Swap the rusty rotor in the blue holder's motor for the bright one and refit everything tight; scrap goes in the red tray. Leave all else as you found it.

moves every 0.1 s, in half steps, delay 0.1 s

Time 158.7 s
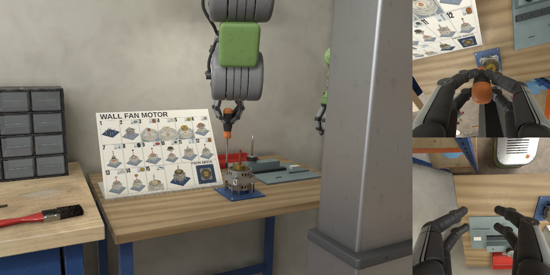C510 R614552570500600500409500459048t519468646i518532647m482532647r482468647e609506495 L520541556500600500600500498008t518513646i518489646m482489646r482512646e519485479

L499504496501560498500i502518492m502517492r502479490
L499500496501522498500i502518492m502517492r502479490
Li502518491m502517492r502479490
Li502518491m502517492r502479490
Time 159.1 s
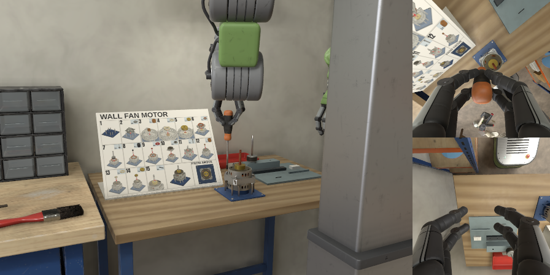C510 R614552571500600500409500459048t519468646i518532647m482532647r482468647e609506495 L521542556500600500596500472008t518513646i518489646m482489646r482512646e519485479

Li502518491m502517492r502479490
L497504497i502518492m502517492r502479490
L496510499i502518492m502517492r502479490
L496510499i502518492m502517492r502479490
L498508499i502518491m502517492r502479490
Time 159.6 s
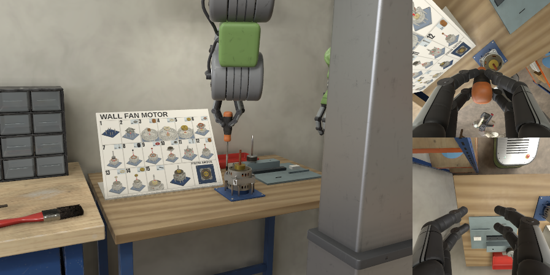C510 R614552571500600500409500459048t519468646i518532647m482532647r482468647e609506495 L520544557500600500596500472008t518513646i518489646m482489646r482512646e518486479

L499508497i502518491m502517492r502479490
L499508496502496501500i502518491m502517492r502479490
L498504495500468500500i502518491m502517492r502479490
L498504495500438500500i502518492m502517492r502479490
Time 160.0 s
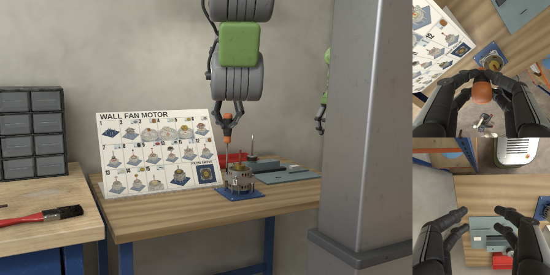C510 R614552570500600500409500459048t519468646i518532647m482532647r482468647e609506495 L520545557500600500598500481008t518513646i518489646m482490646r482512646e518487479

L498504495500424500500i502518492m502517492r502479490
L499506496500422500500i502518492m502517492r502479490
L499506496500420500500i502518492m502517492r502479490
L498504495500420500500i502518491m502517492r502479490
